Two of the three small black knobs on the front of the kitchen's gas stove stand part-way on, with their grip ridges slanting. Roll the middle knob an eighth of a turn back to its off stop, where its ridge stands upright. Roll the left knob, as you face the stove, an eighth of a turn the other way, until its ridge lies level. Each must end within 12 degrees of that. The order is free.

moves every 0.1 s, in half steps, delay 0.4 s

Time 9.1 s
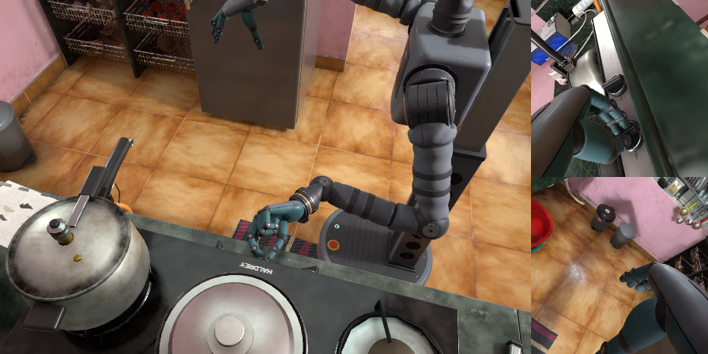C552 R486641473500600500403500526096t515488623i521606624m504606625r487607622l472604602e550619514 L505687345485501401598513485005t515463624i524443625m507443625r490459557l479460552e599690369

Lt500502500i500498500m501498500
L502500501500500500500t500502500i500498500m500498500
Lt500505500i500495500m500494500r500500501
Lt500505500i500495500r500502503l501501502
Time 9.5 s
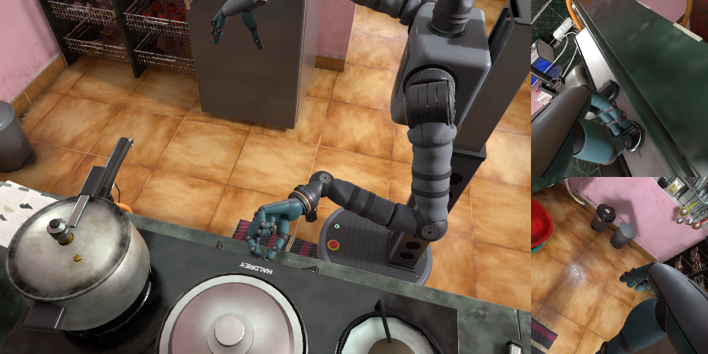C552 R486641473500600500403500526096t515488623i521606624m504606625r487607622l472604602e550619514 L505687345484499401599494484007t515464624i524442625m507442625r490459557l478459552e598689367

L503496505i500497500r499499505l501502503
L505496510t500503500m499499500r499500504l501501505
L507498516r499500503l500500504
L509498521500500503500r500500502
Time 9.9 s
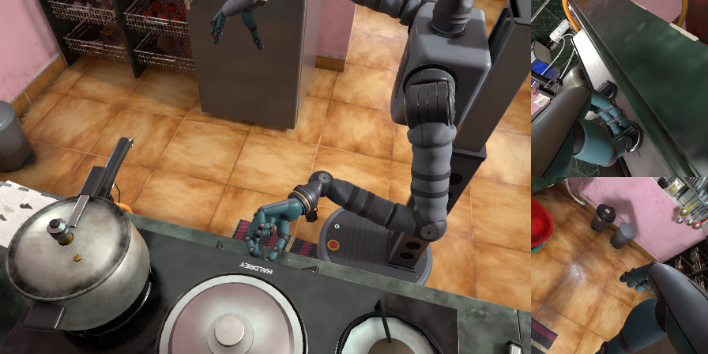C552 R486641473500600500403500526096t515488623i521606624m504606625r487607622l472604602e550619514 L505687345485499401599493485015t515467624i524437626m507438625r491459557l478460553e598689367

L517496520504500514500r500500502l500500502
L525492517508500528500r500500502e522500508
L535492509508500533500r500500502
L541494504507500535500r500500502
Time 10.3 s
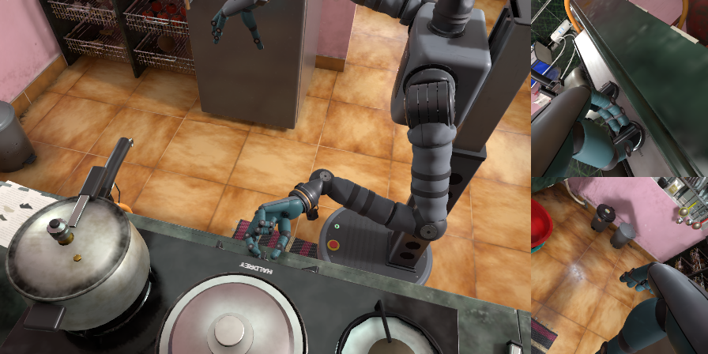C552 R486641473500600500403500526096t515488623i521606624m504606625r487607622l472604602e550619514 L506687347485499401599493485020t515471624i524435626m506435625r490460562l479461557e598690368

L544494498508500536500
L546496495510498535500
L548498491510498535500
L547500488508500536500
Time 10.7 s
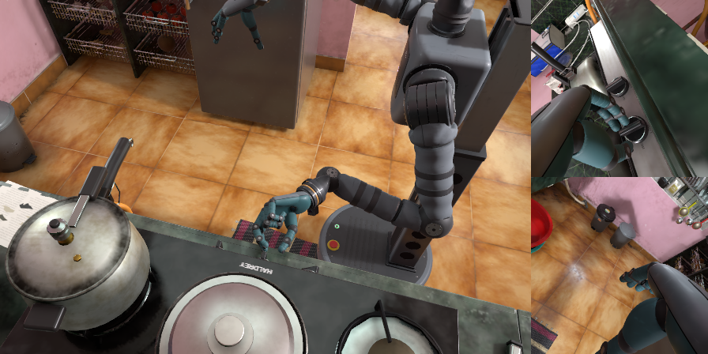C552 R486641473500600500403500526096t515488623i521606624m504606625r487607622l472604602e550619514 L511686350485501401598511485021t515471624i524435626m506435625r490460565l479461559e604690370

L543502484507500535500
L538504483508498533500
L531504482510500535500
L523504480508500533500
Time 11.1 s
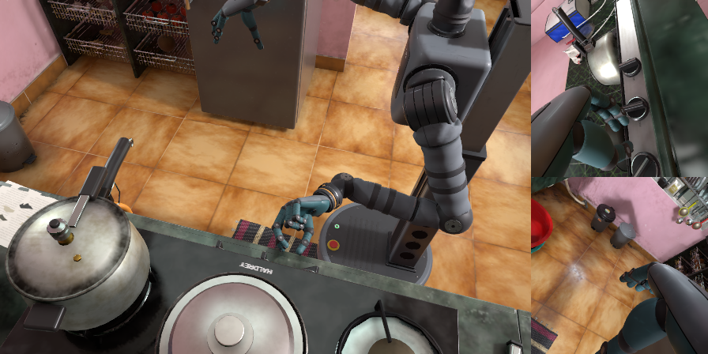C552 R486641473500600500403500526096t515488623i521606624m504606625r487607622l472604602e550619514 L520686349484504401592538487021t515471624i524435626m506435625r490460566l479461559e614686371

L511502478505500522500
L501500477t500498500i500503500m500502500
L497500482502498501500t500496500i500506500m500505500
L498500487t500496500m500505500
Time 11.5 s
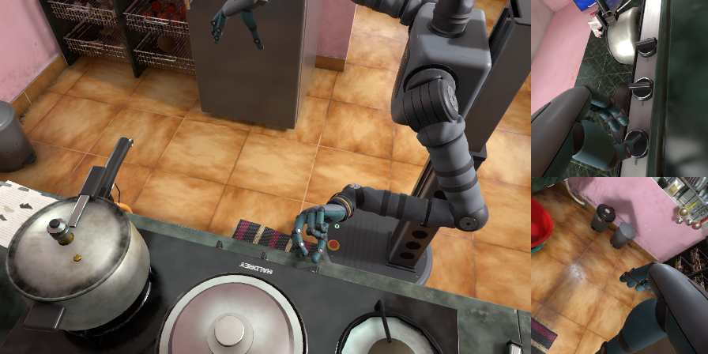C552 R486641473500600500403500526096t515488623i521606624m504606625r487607622l472604602e550619514 L529687345482506402578561490021t515471624i524435626m506435625r490460566l479461559e620683370

L499498492t500496500i499506500m500505500
L501498496t500496500i499501500m500505500
Lm500505500
Lt500496500m500500499
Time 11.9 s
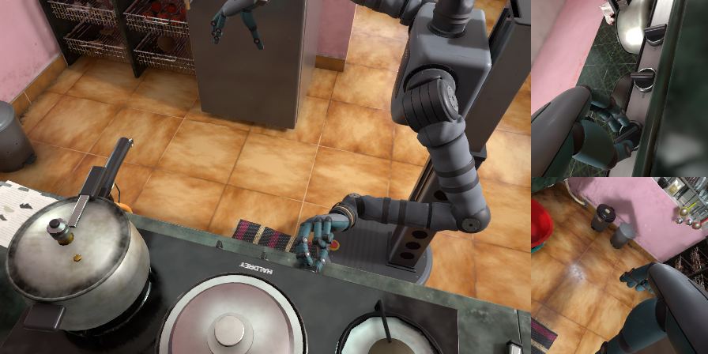C552 R486641473500600500403500526096t515488623i521606624m504606625r487607622l472604602e550619514 L529687340482507402572569492017t515470624i524438626m506437625r490460566l479461559e619682369

Lt500496500m500500499
Lt500498499i500503499m500504498
Lt501491496i499508497m500509497r500500498l500499499
Lt502484493i498511496m499513495r500500497l501500497
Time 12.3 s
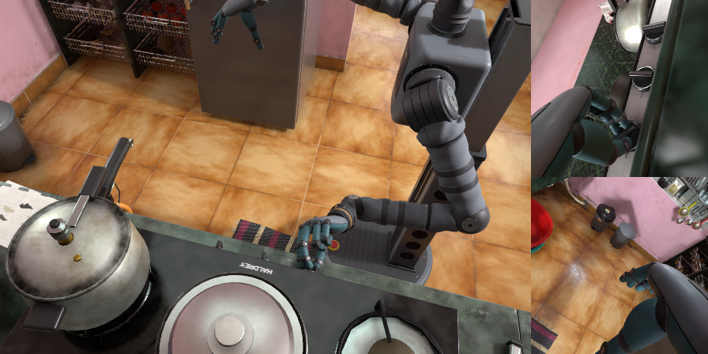C552 R486641473500600500403500526096t515488623i521606624m504606625r487607622l472604602e550619514 L529687339482507402572569492009t515465624i523441626m506442626r490460566l479461559e619682368

L502500501500500506500t502481493i498512496m499513495
L503500500503500515500t502481493r500500497l501499497
L504500501508500525500m499511495r500500497l501499497e486510501
L504500501510500532500i498510496
L503500500510500535500r500500497l500500498
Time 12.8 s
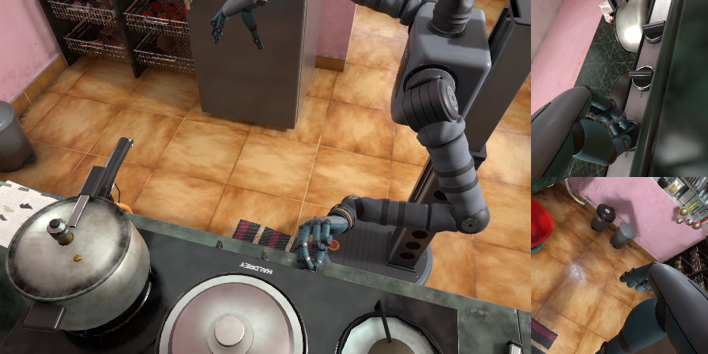C552 R486641473500600500403500526096t515488623i521606624m504606625r487607622l472604602e550619514 L529687339482507402571570492005t516463623i523442625m506443625r490460564l479461557e619682368

R504498501 L503500500510500538500
L504500501510500538500r500499497l500500498
L504500501510500538500
L503500500510500538500
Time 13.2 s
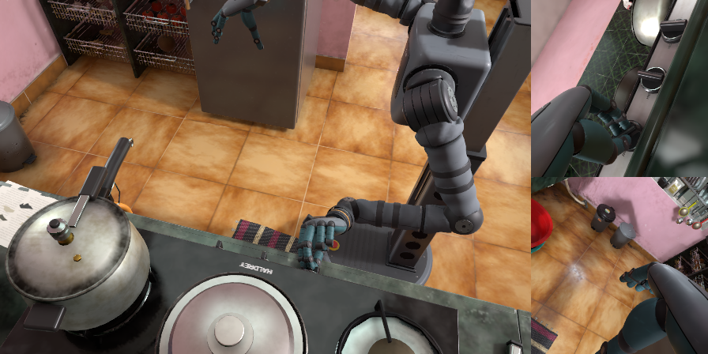C552 R486641473500600500403500526096t515488623i521606624m504606625r487607622l472604602e550619514 L529687339480508402556583496005t515463624i523442625m506443626r490460560l479460554e616684369

L503500500511500536500r499499499l500499499
L504500501510500535500
L503500500510500535500
L503500500509500529500t501490496i499506498m500506497
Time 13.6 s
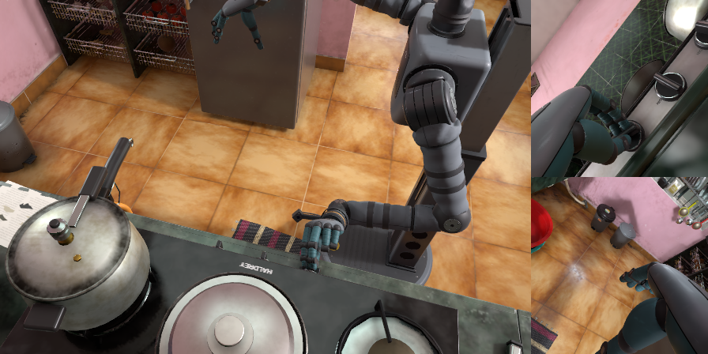C552 R487641473500600500403500526096t515488623i521606624m504606625r487607622l472604602e550619514 L529687339477509403530595502005t515463624i523442625m506443626r490459558l479460552e612688372

L503500500506498521500t500499500i500501500m500501500r501500500l500501500
L503500500504498511500t500501500i500499500m500499500
L503500500502500504500t500501500i500498500m500499500
L503500500t500502500i500498500m500498500
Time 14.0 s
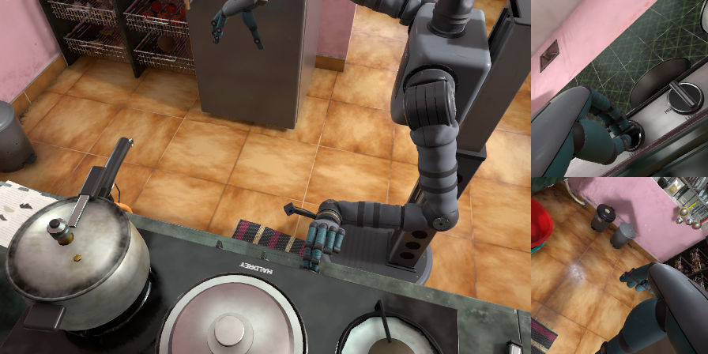C552 R487641473500600500403500526096t515488623i521606624m504606625r487607622l472604602e550619514 L529687339475510404504599509005t516463624i523442625m506443626r490459557l478459552e607691375

Lt500503500i500497500
Lt500506500i500495500m500494499r499501502l500500503
L502498504i500496500m500494499r499501504l501501503
L504498511m500496499l501501506
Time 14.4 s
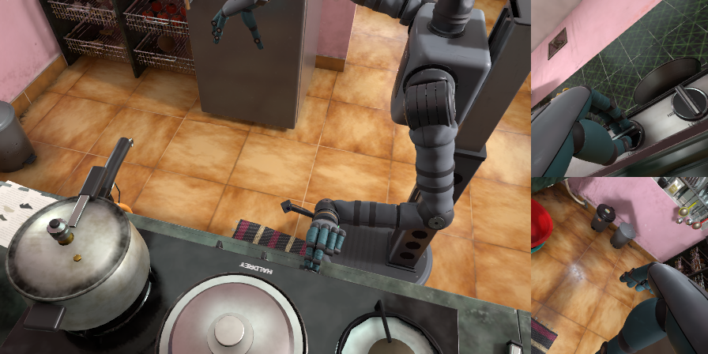C552 R487641473500600500403500526096t515488623i521606624m504606625r487607622l472604602e550619514 L529687339474510404497599511009t515464624i523440626m506440626r491459557l478460552e606692376

L507496522r500500506
L510494535m500501500
L511490552t500506501i500495500m500496500r500500504l500500502
L512482566
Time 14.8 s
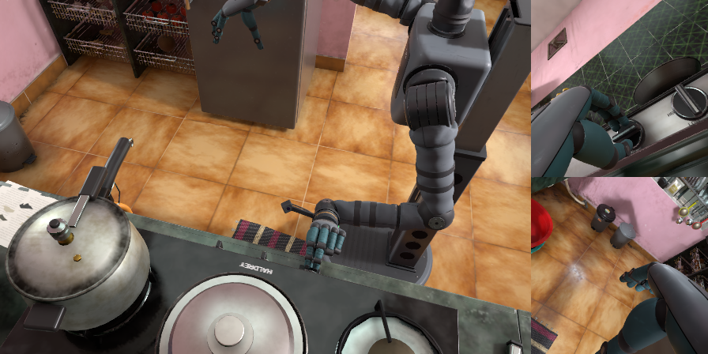C552 R487641473500600500403500526096t515488623i521606624m504606625r487607622l472604602e550619514 L529687340474510404497599511020t515470624i523436626m506435625r490460560l479461554e606692376

L513476574t500505500l500500501
L511474576t500505500i500496500m500496500
L509476566
L506480548m500497500
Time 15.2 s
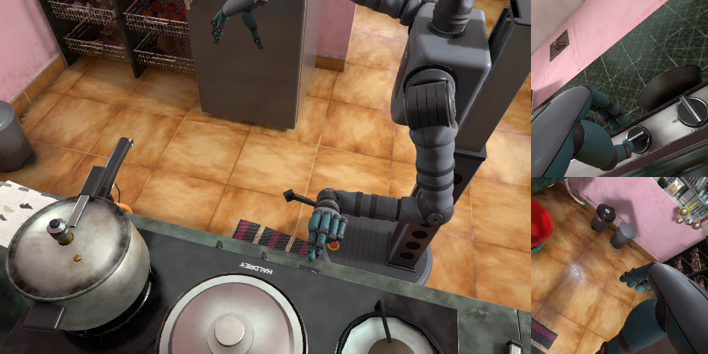C552 R487641473500600500403500526096t515488623i521606624m504606625r487607622l472604602e550619514 L531686349474510404497599512025t515473624i523433626m506433625r490460565l479461558e607693380

L504488530
L502494513
hold
hold
